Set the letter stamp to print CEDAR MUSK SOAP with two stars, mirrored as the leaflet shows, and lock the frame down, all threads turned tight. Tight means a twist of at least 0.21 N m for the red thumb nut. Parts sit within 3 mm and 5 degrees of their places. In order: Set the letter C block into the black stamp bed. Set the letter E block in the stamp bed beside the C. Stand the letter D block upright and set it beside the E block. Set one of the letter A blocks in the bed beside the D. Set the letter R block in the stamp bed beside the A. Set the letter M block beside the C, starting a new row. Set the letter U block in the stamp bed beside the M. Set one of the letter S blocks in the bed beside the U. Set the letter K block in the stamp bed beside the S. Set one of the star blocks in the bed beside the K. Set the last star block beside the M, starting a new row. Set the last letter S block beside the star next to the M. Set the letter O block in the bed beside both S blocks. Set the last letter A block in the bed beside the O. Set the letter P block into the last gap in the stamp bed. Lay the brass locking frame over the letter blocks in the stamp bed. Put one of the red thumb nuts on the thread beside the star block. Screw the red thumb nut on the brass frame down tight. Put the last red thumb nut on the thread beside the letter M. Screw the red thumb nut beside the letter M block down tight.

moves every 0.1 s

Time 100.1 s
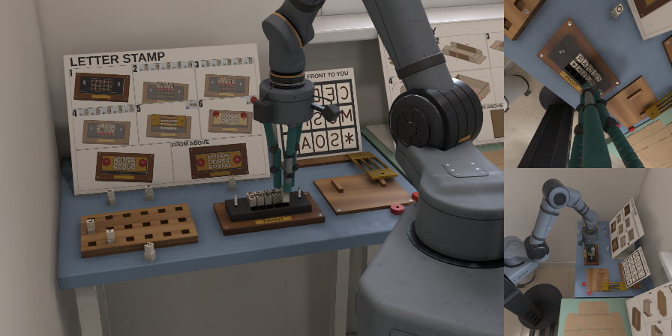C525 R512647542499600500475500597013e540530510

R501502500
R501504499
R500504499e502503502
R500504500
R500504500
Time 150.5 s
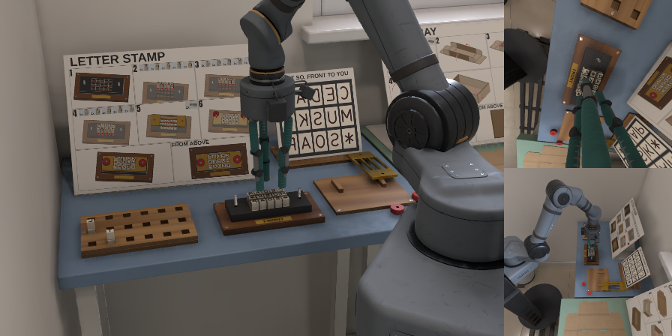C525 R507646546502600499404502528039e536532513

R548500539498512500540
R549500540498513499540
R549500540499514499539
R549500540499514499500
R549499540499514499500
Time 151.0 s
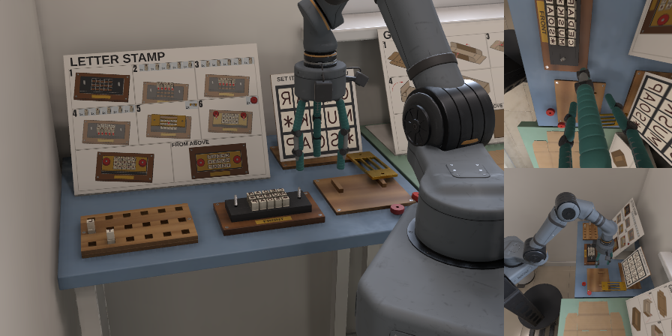C525 R534646568502600495414504550083e551537526

R549500540499514499500
R549501540499513499500
R549501540499511499500
R543506536500509499500
R533514528500507499500
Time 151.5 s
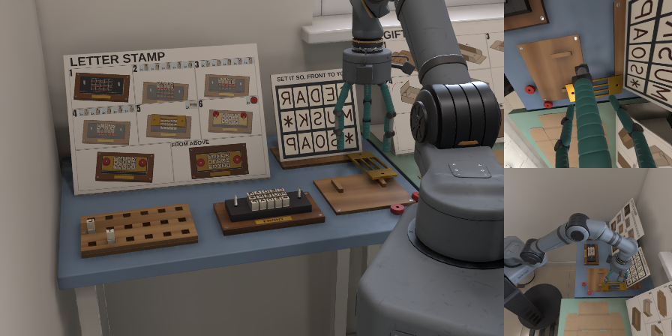C525 R559647589501600491427507568095e564550541

R520517518
R508513508501501499500
R501507503
hold
R499501500
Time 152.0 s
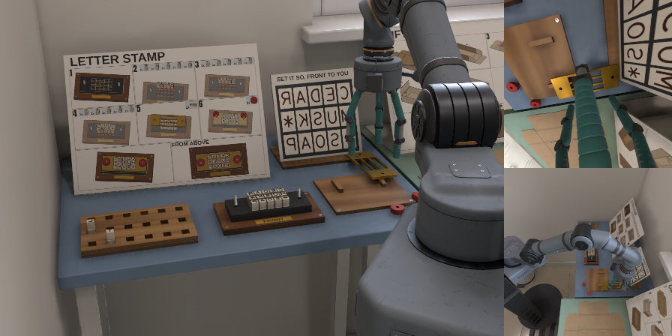C525 R565653594502600491430508571095e567557545

hold
hold
R501501498501501501500
R503505497502502501500
R503512498501502500500
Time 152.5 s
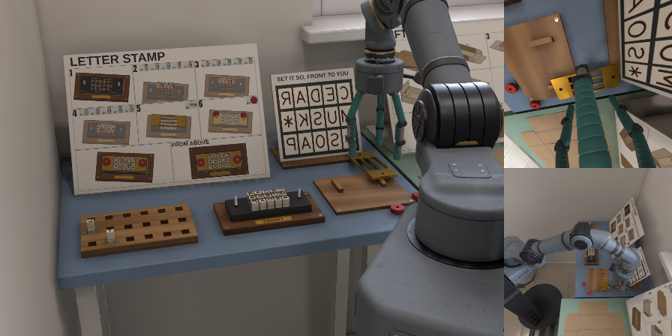C525 R565653593501600493431506572095e568555544

R501517499
R499515500
R499509500
R500504500
R500503500
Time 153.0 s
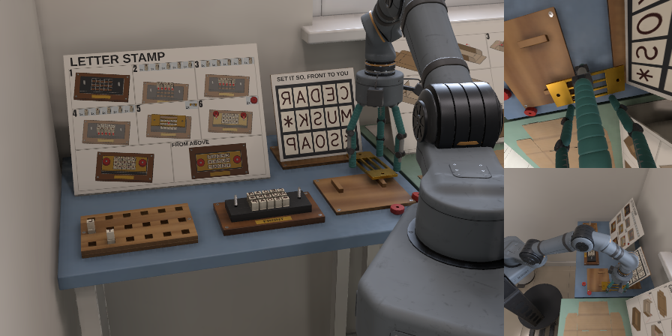C525 R565660593502600493431506573095e567558546

hold
hold
R500500500500500500475
hold
hold
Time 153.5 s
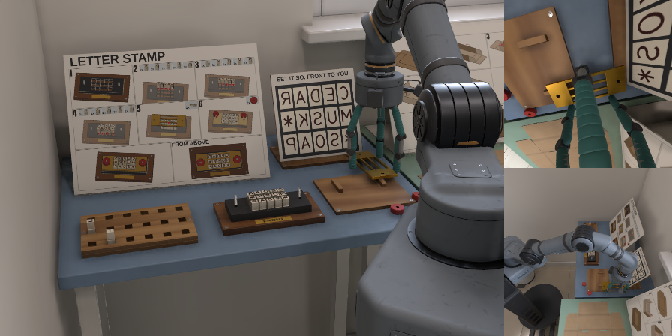C525 R565661593502600493431506573090e567558546

hold
hold
hold
hold
hold
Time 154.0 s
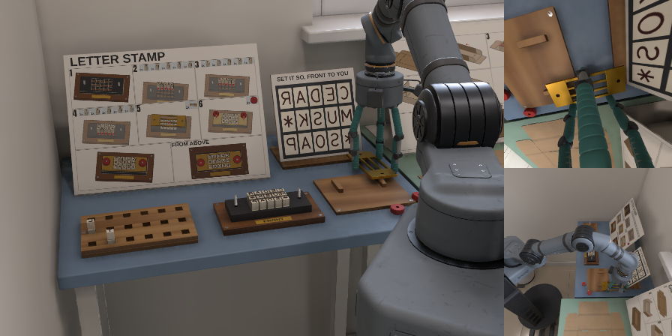C525 R565661593502600493431506573081e567558546

hold
hold
R500487500501501500500
R499475499501504500500
R493468493500509500500
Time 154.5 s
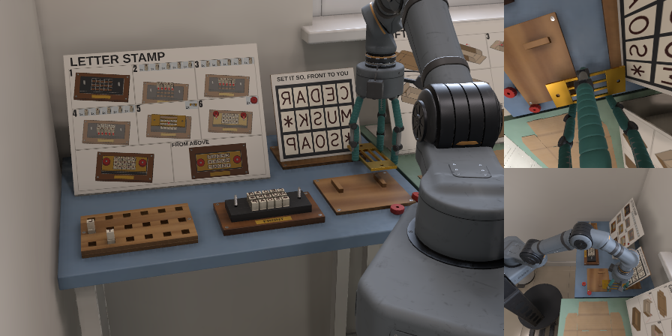C525 R565654592501600494435506576081e567555544

R484469486500514499500
R471477476501521499500
R460488467501527499500e480473476
R454495462501532499500
R454498461501536499500
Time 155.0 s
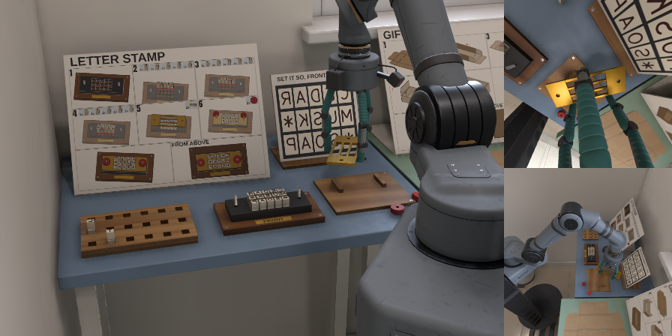C525 R547646577501600497478503597081e558540532

R453500460501539500500
R453500460500540500500
R453499461500539500500
R453499461501537500500
R453500461501534500500
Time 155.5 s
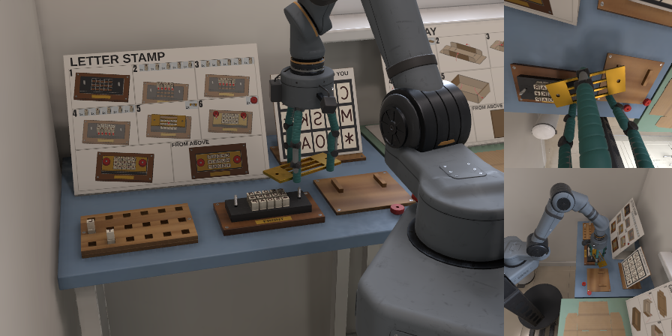C525 R524646557501600499542500591081e542532517

R455500462501530501500
R461501467500522501500
R469502474500515501500
R482504485
R493504494
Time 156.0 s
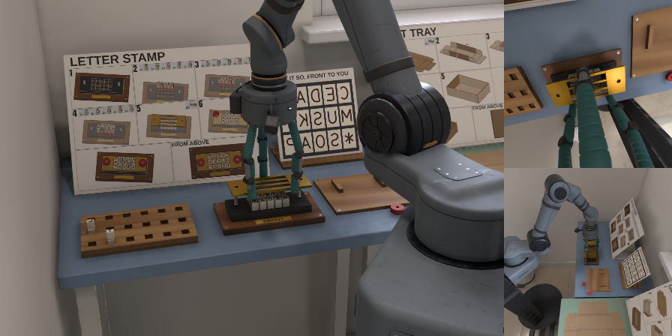C525 R505647541501600501571499570081e529530508

R499502499
R501500500500501500500
hold
R500499500500500500500
hold
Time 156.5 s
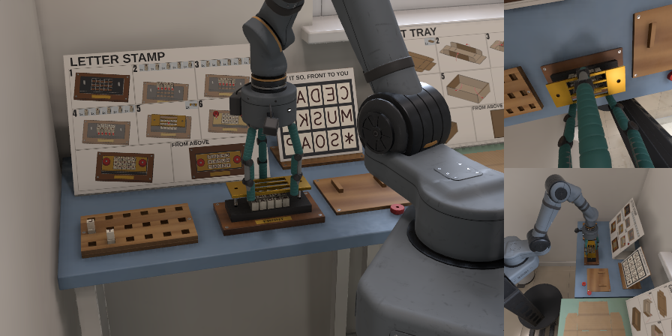C525 R505648541500600500572500570081e529530508

hold
R500500500
R500501500
R499502500
R499503500
R500503501
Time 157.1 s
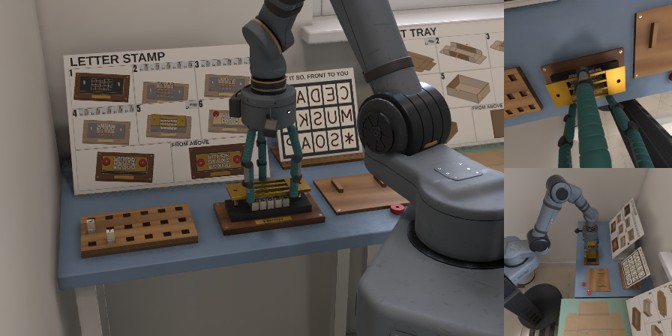C525 R505649541500600500572500570081e528530509

R500504500
R500504500
R500504500
R500504500
R501504500
